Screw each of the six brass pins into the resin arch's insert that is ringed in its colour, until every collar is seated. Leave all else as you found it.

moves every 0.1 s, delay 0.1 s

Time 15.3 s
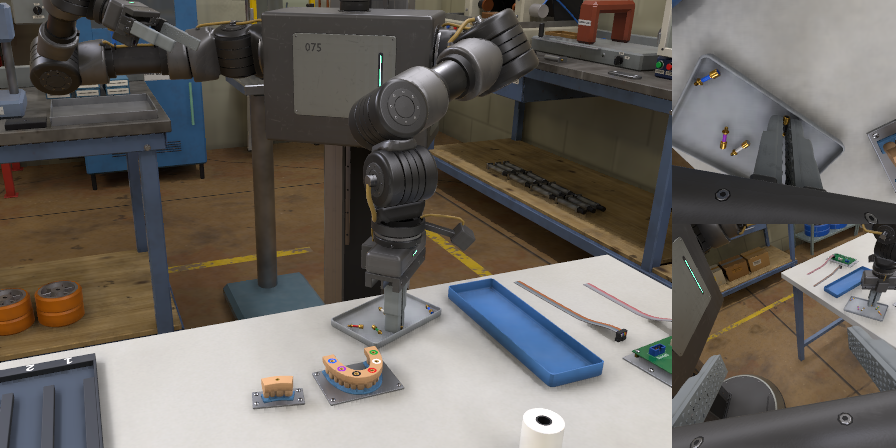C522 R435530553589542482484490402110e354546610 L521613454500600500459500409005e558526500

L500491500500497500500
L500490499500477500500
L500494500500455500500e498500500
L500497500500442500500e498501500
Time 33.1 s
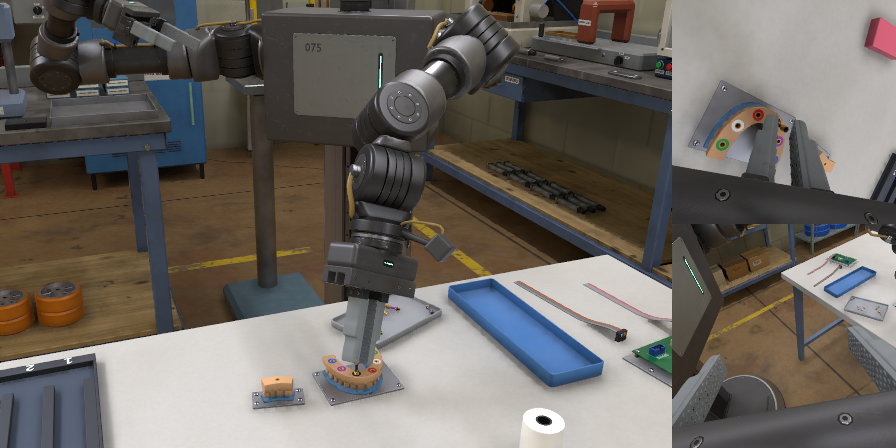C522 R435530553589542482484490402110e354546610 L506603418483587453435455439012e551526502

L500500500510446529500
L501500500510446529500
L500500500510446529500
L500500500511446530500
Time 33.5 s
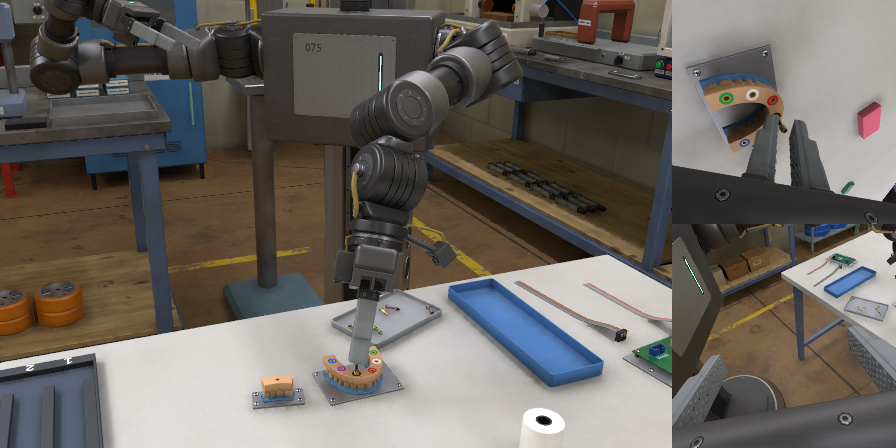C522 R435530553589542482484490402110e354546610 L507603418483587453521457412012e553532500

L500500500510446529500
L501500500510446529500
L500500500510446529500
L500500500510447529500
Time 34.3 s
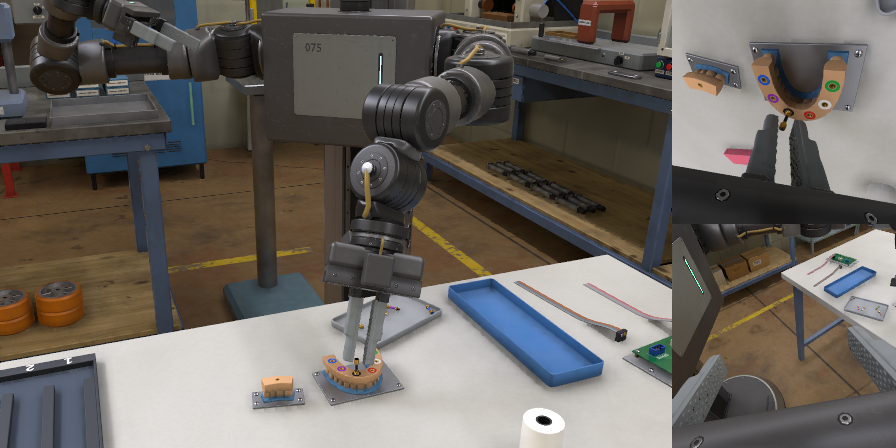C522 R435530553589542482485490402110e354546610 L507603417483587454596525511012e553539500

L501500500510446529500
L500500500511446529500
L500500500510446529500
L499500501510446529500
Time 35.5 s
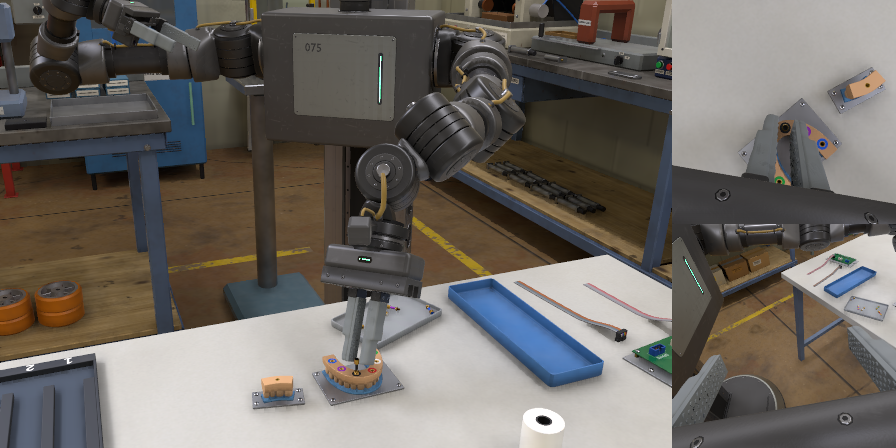C522 R435530553589542482484490402110e354546610 L507603418483587453410506544012e555551500

L500500500510446529500
L500500500510446529500
L500499500510446529500e500513502
L500500500510446529500
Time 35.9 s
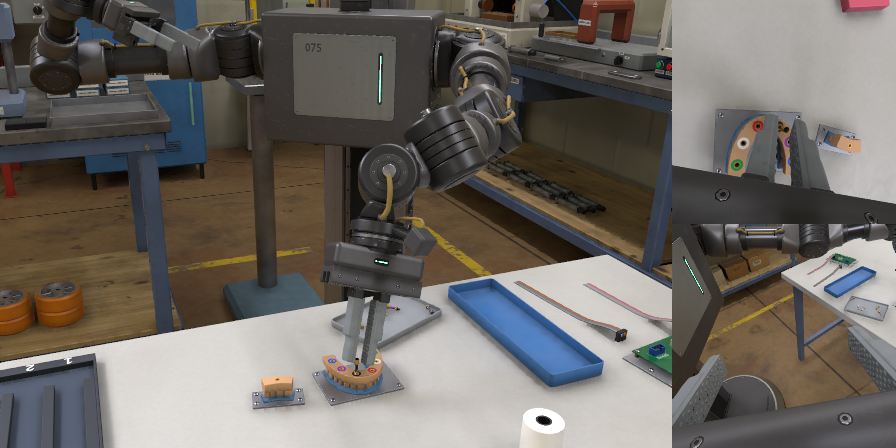C522 R435530553589542482485490402110e354546610 L507603418483587453410468472012e555556501

L500500500510446530500
L500501500509450528497e496524506
L500500500506467518497
L500500500503486507497e496512504
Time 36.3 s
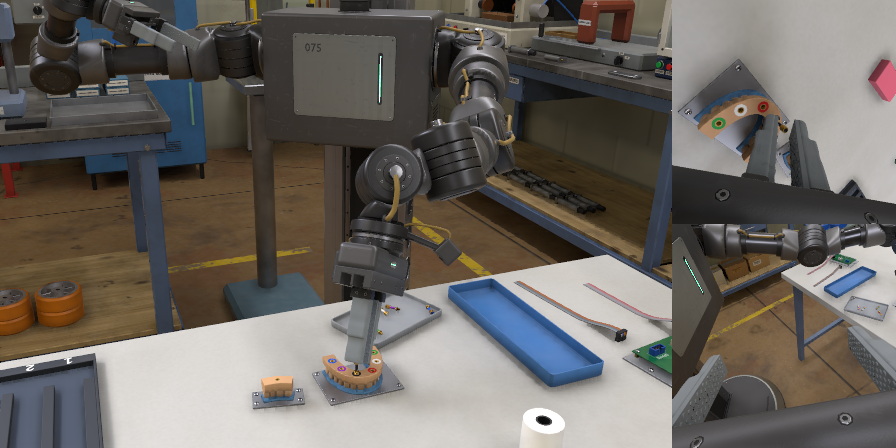C522 R435530553589542482485490402110e354546610 L507603417483587453474450417009e554564503

L500499500500498501497
hold
L500500500
hold
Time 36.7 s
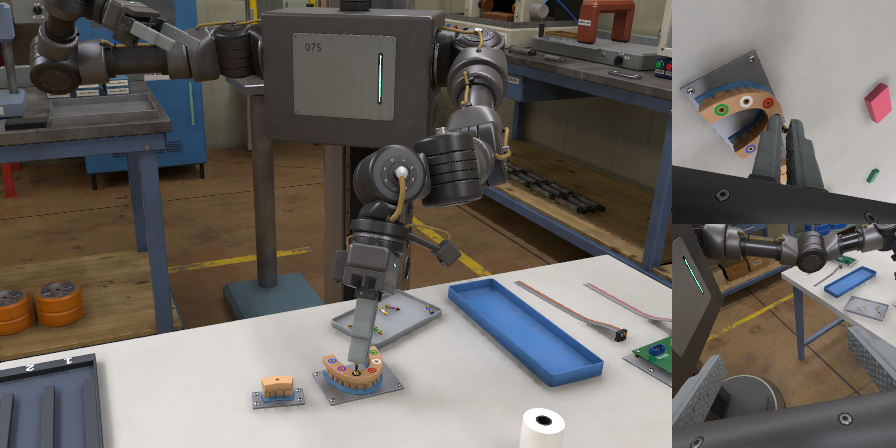C522 R435530553589542482485490402110e354546610 L507603418483587453480451415006e553566503

hold
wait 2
L500500500496520489500
L500500500492540478500
L500500500490553471500
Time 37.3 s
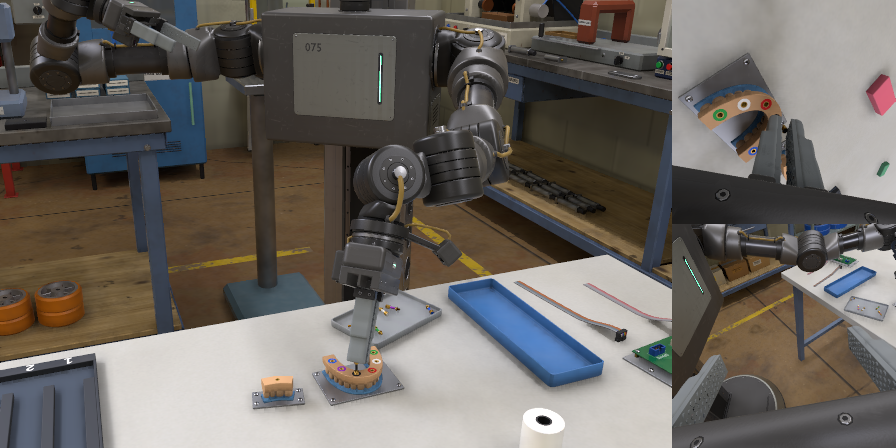C522 R435530553589542482485490402110e354546610 L507603418483587453455451426006e554564502

L500500500490554471500
L500501500490554471500
L500501500490554471500
L500501500490554471500
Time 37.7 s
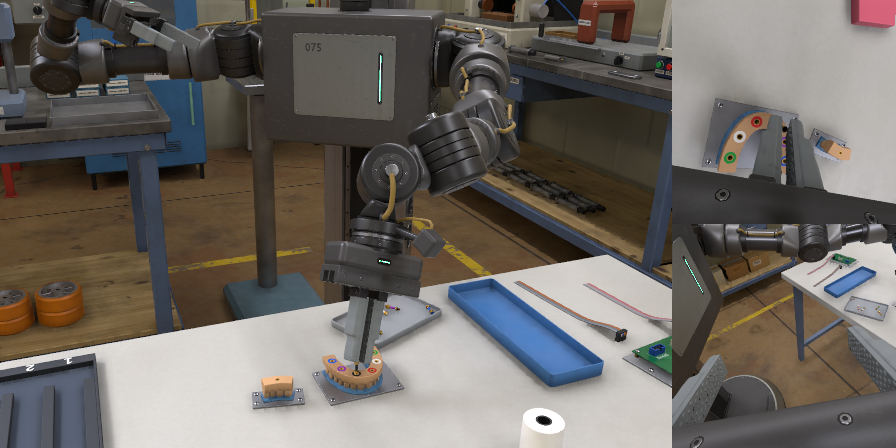C522 R435530553589542482484490402110e354546610 L506603418483587453408469476006e555558501

L500501500490554471506
L501501500490554471500
L501501500490553471506
L501501500490553471500
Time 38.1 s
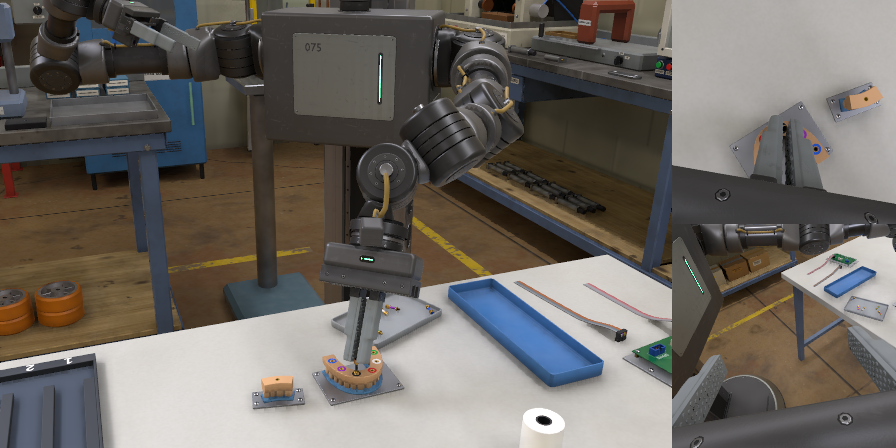C522 R435530553589542481484490402110e354546610 L506603418482587453412508547005e555553500

L501501500489553470500
L501501500489554470500
L501501500489554471500
L501501499490554471500
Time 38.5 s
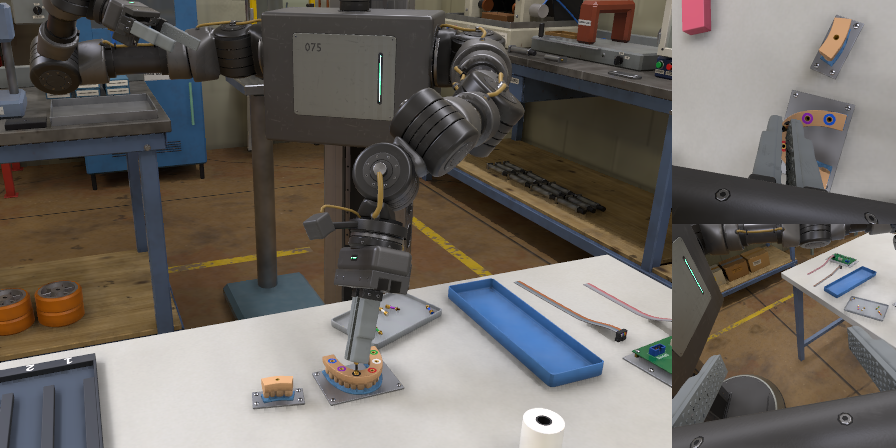C522 R435530553589542482485490402110e354546610 L506603418483587453483544588006e554548500

L501501499489554471500
L501501499489553470500
L501501499489553471500
L501501499490554471500
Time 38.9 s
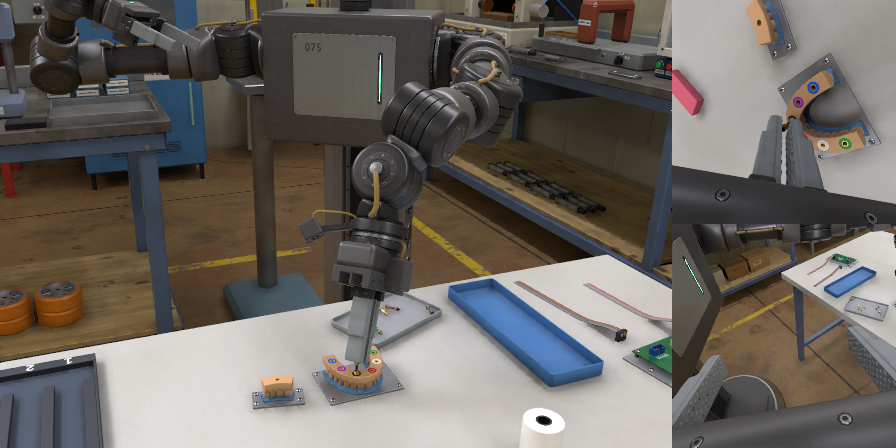C522 R435530553589542482485490402110e354546610 L506603418483587453560547565006e553544500

L501501499490554471500
L501501499489554471500
L501501499489554471500
L501502499489554471500
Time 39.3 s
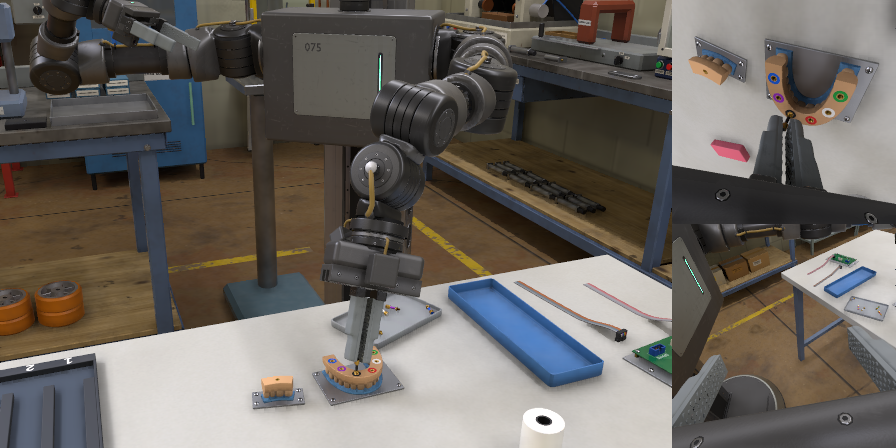C522 R435530553589542482485490402110e354546610 L506603418483587453598519498005e553541500

L501502499489553471500
L500502500489554471500e500486501
L501501499490554470500
L501501499489554470500
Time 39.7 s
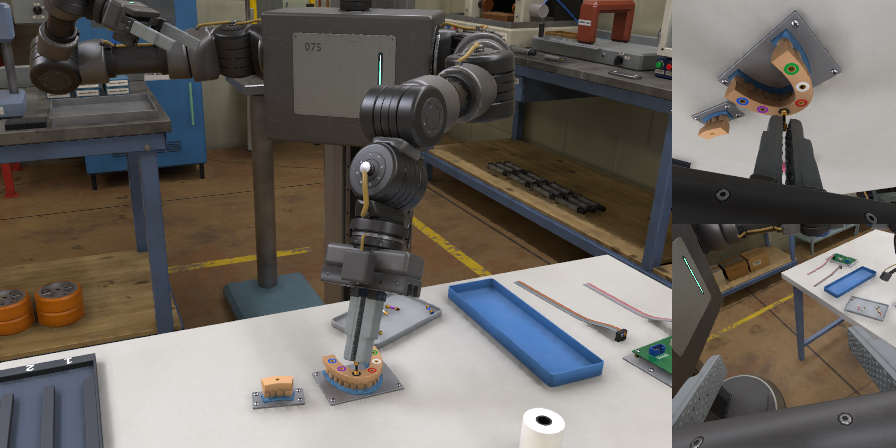C522 R435530553589542482484490402110e354546610 L506603418482587453579484440005e554538500

L501501499489554471500
L500501499489554471500
L500501499489554471500
L500502499489553471500
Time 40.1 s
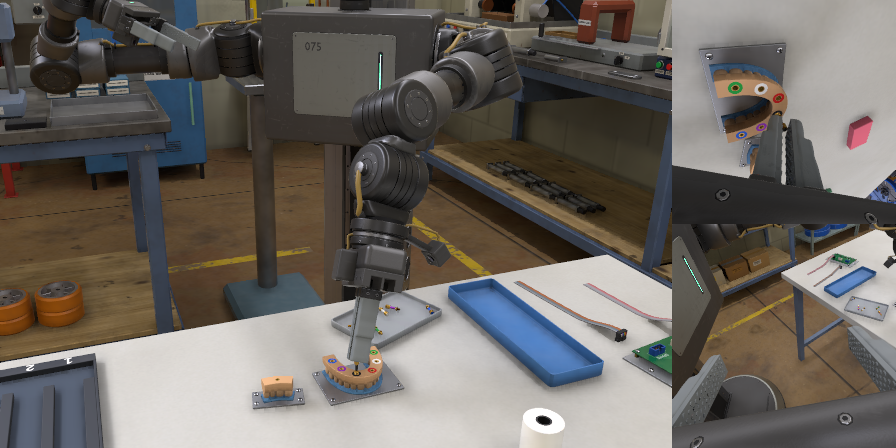C522 R435530553589542482485490402110e354546610 L507603418483587453499452412006e553531500

L500502499490553471500
L500502499490554470500
L500502500490551472510
L500502500493535481507
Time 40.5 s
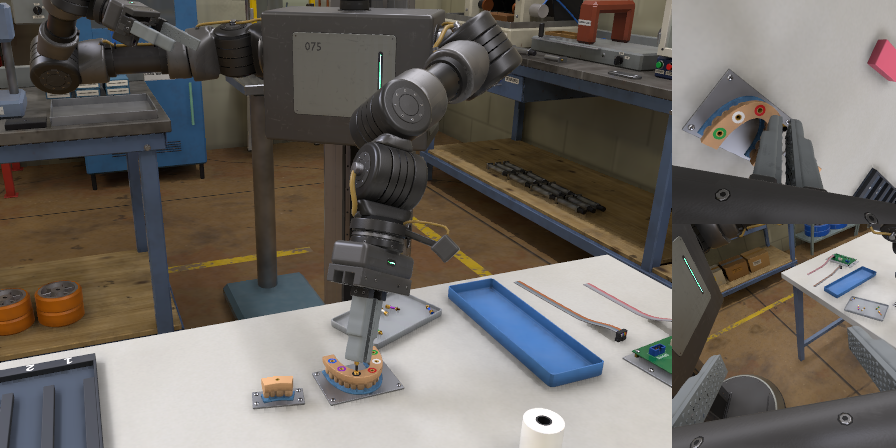C522 R435530553589542481484490402110e354546610 L507603418483587453427457446008e552526501

L500502500497517491500
L498500500499505498500
hold
hold
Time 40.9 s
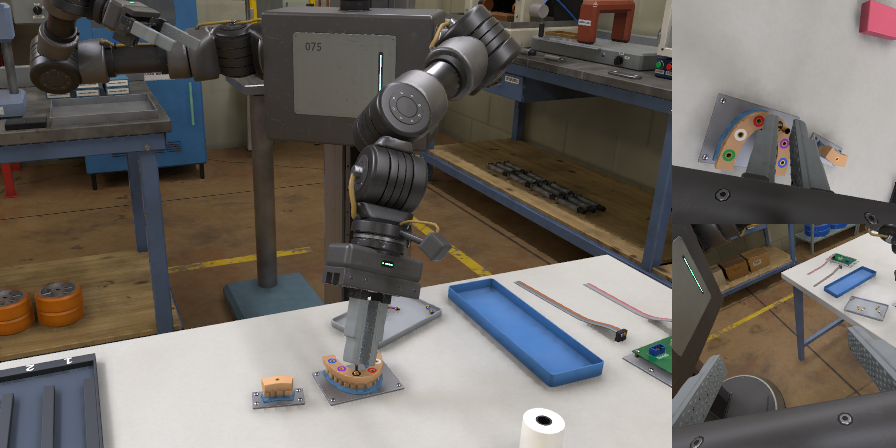C522 R435530553589542482485490402110e354546610 L507603418483587453417462459012e551525502

hold
hold
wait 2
L500499500504480511500
L500500500508460522500
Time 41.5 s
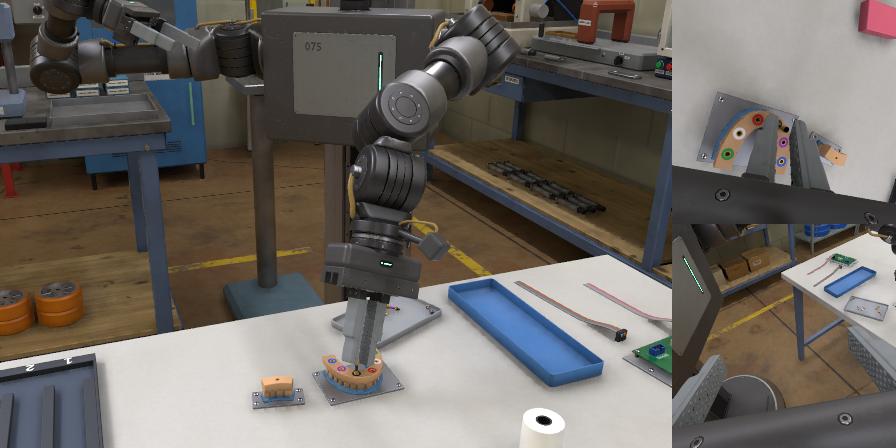C522 R435530553589542482484490402110e354546610 L507603418483587453418461458012e551525501

L500500500510447528500
L501500500510446529500
L500500500510446529500
L501500500511446529500
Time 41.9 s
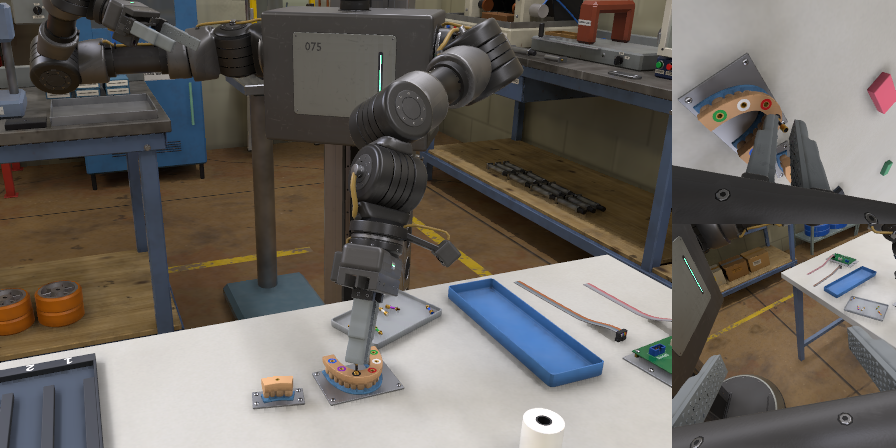C522 R435530553589542482484490402110e354546610 L507603417483587453490451413012e553531500

L500500501511446529500
L500500500510446529500
L500500500510446529500
L500500500510445530500
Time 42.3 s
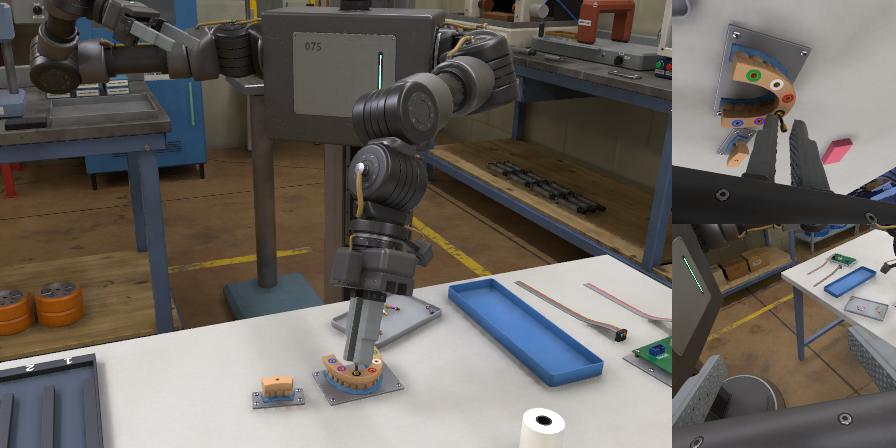C522 R435530553589542482485490402110e354546610 L506604418483587453566475429012e553535500

L500499500510446529500
L500500500510446529500
L500500500511446529500
L500500500511446529500
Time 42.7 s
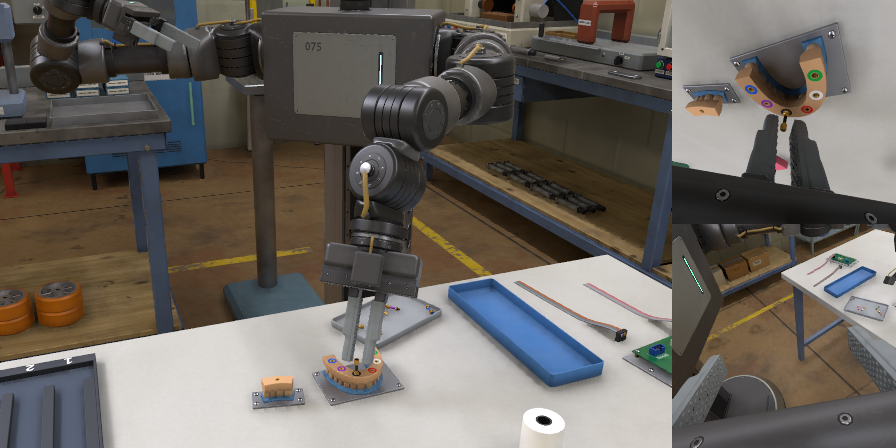C522 R435530553589542482485490402110e354546610 L506603418483587453598510483012e553538500

L500500500510446529500
L500500500510446529500
L501500500510446529500
L500500500510446529500
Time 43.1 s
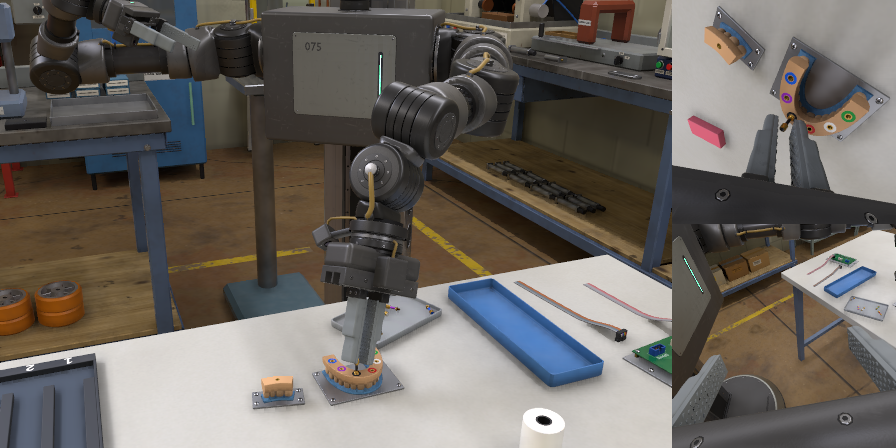C522 R435530553589542482485490402110e354546610 L507603418483587453566545560012e553543500

L500500500510446529500
L500500500511446530500
L500500500511446529500
L500500500511446529500
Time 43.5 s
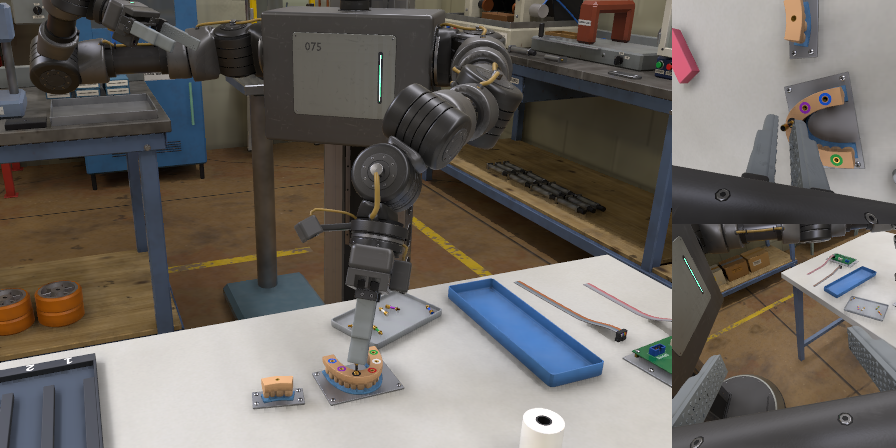C522 R435530553589542482484490402110e354546610 L506603417483587453500547588012e554545500

L500500501510446529500
L500500500510446529500
L501500500510446529500
L500500500510446530500
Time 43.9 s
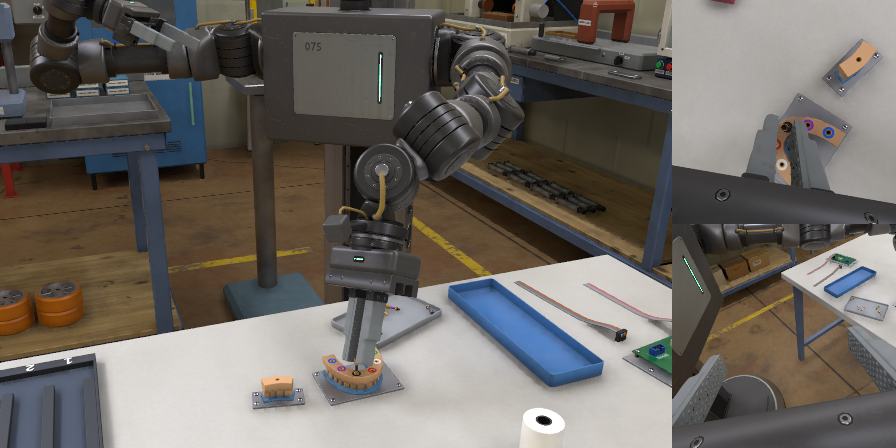C522 R435530553589542482484490402110e354546610 L507603418483587453421516559012e554550500

L500500500510445530500
L500500500510446529500
L500500500511446529500
L500500501511446529500
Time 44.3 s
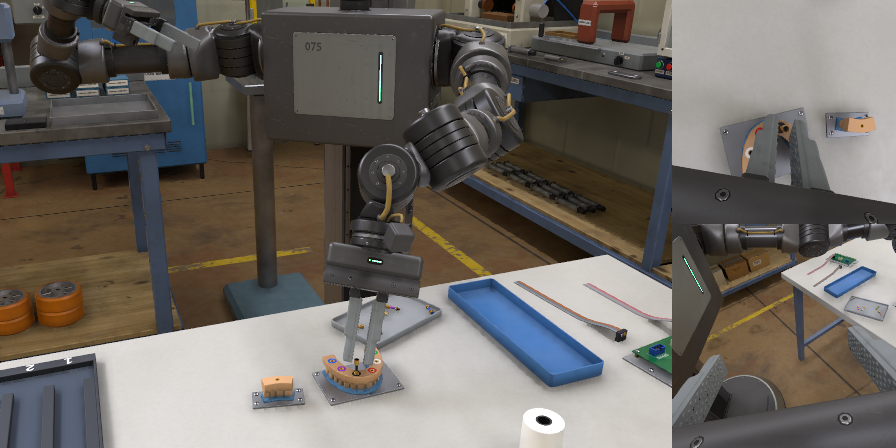C522 R435530553589542482484490402110e354546610 L507604418483587453403476491012e555556501

L499499500510446529500
L500500500509449527497
L500500500506467518497
L500501500502487508497
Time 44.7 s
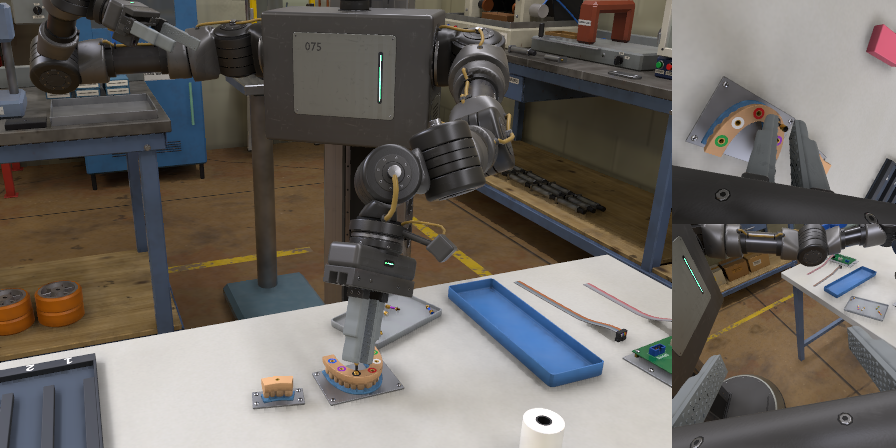C522 R435530553589542482485490402110e354546610 L507603418483587453441453434009e554562502

L500500500500499501497
hold
hold
hold
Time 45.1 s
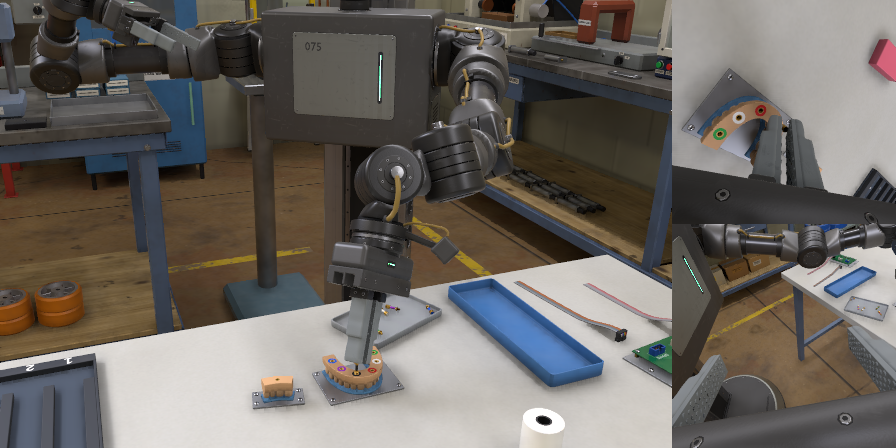C522 R435530553589542482485490402110e354546610 L506603418483587453442453433006e554563502

hold
L500500500496520489500
L500500500492540478500
L500500500490552472500
L500501500490553471500
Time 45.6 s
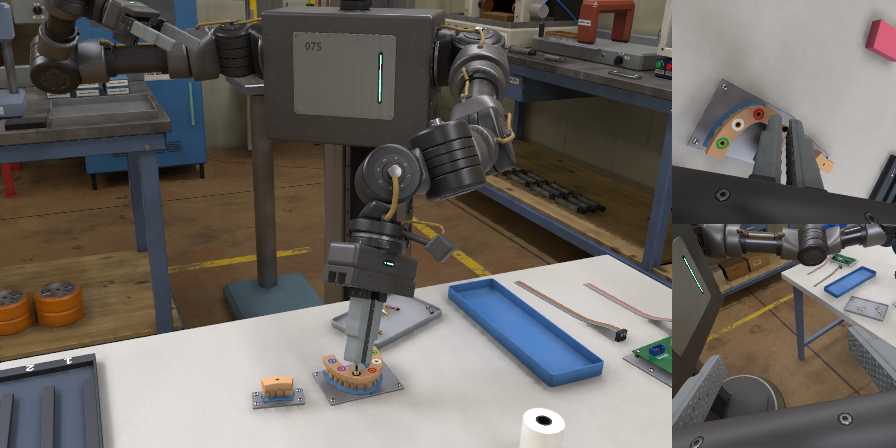C522 R435530553589542482485490402110e354546610 L506603418483587453422459452006e554560502

L500501500490554471500
L501501500490554471506
L501501500490554472500
L501501500490554471506
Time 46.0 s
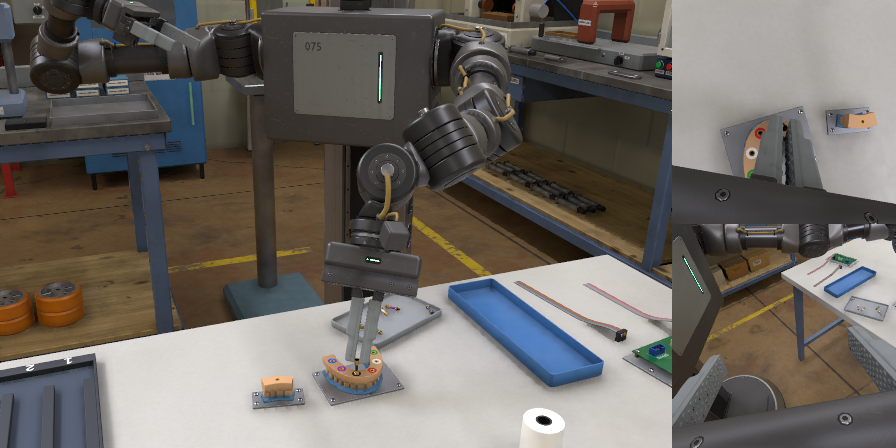C522 R435530553589542482484490402110e354546610 L506603418483587453403493522005e555554500

L501501500490554471500
L501500500489553470500
L501500499489554470500
L501501499489553471500
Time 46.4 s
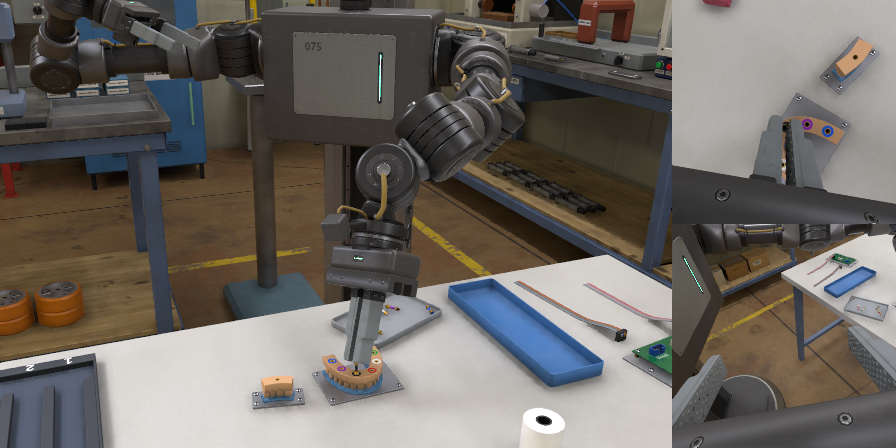C522 R435530553589542481484490402110e354546610 L506603418483587453446531578006e555550500

L500501499490554471500
L501501499489553471500
L500501499489554471500
L500501499489554471500
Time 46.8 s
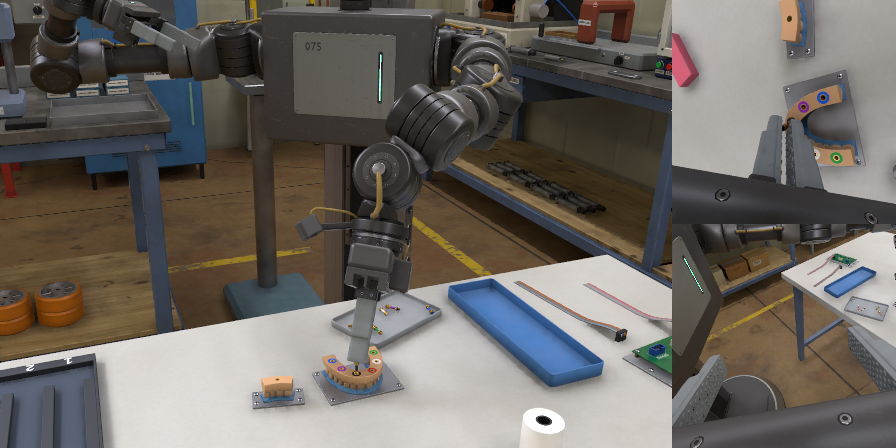C522 R435530553589542482485490402110e354546610 L506603418483587453534550580006e554545500

L500501500490554471500
L500501500489553471500
L500502500489554471500
L500502500490554471500
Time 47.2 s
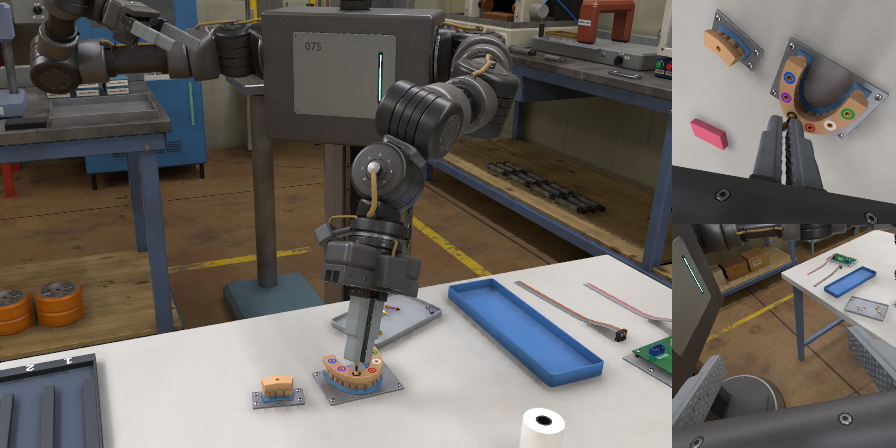C522 R435530553589542482485490402110e354546610 L506603418483587453591532526005e554542500

L500502500490554471500
L500502500490553471500
Re500500501 L501502499489553471500e500487500
L501501500489553471500
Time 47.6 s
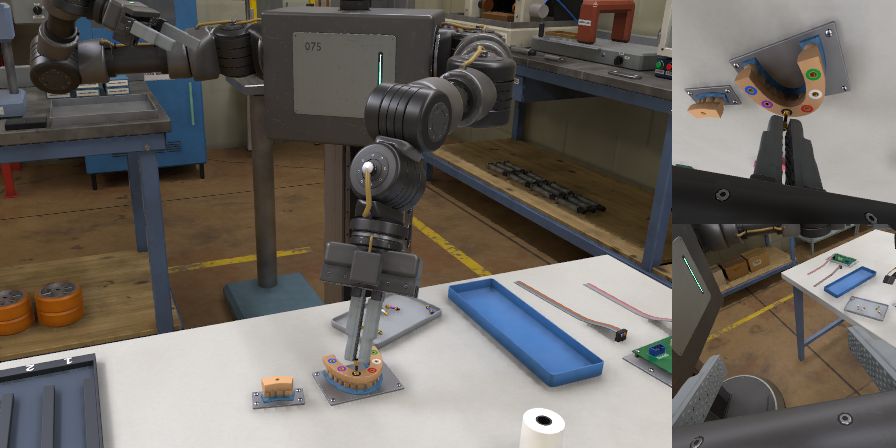C522 R435530553589542481484490402110e354546610 L506603418483587453593499463005e553539500

L501501500489554470500
L500501499490553471500
L500501499490553471500
L500501499490554471500
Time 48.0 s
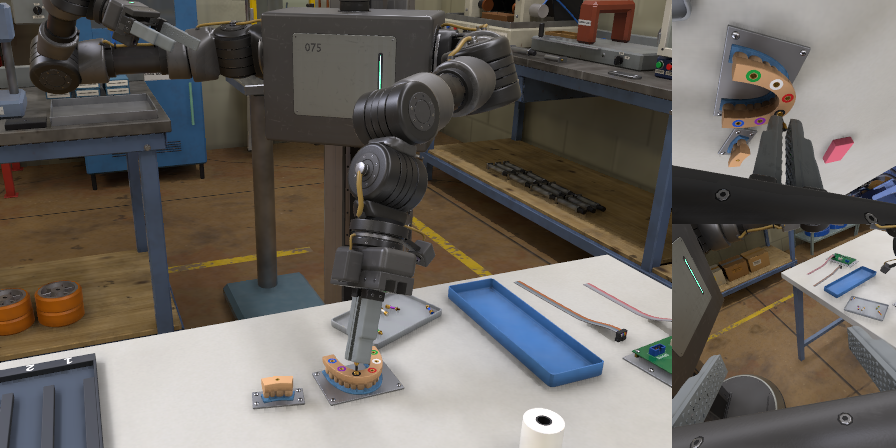C522 R435530553589542482484490402110e354546610 L506603418483587453530460414006e553533500

L500501499489555471500
L500502499489554471500
L500502500489554471500
L500502500490551472510
